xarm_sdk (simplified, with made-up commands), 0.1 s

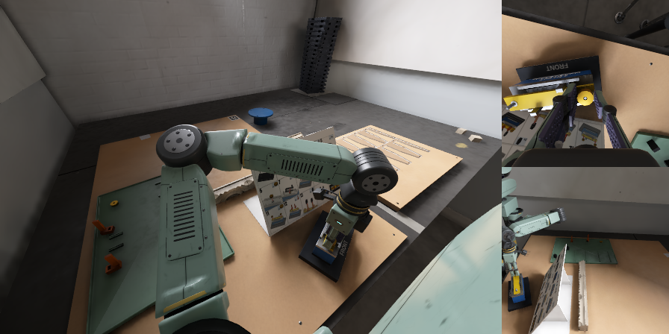R 329 -369 124, 0 -1 -100, -22 98 -1, 30. Base. Camera 230 -44 577, 67 -41 -62, -52 -86 0
arm.set_servo_cartesian([329.1, -368.6, 124.4, -179.6, 0.1, -167.4])
arm.set_gripper_position(212)
base.move(0.0, 0.0, 0.0)

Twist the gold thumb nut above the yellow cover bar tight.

arm.set_servo_cartesian([328.9, -368.6, 124.6, -179.6, 0.2, -150.7])
arm.set_gripper_position(92)
base.move(0.1, 0.0, 0.0)
